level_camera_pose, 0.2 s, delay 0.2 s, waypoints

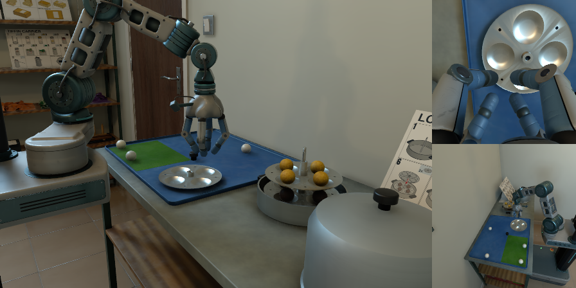R -29 310 975, 1 100 -1, 16 1 99, 30, tips 0 -25 157, 25 0 158, 0 25 157, -25 0 157. Base. Camera 1243, 0 29 96, 100 -1 0
R493577494501600499516501599030t500500500i500500500m500500500r500500500 B500500500

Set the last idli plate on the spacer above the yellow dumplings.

R482585500500600500513500599031t500499500r501500500
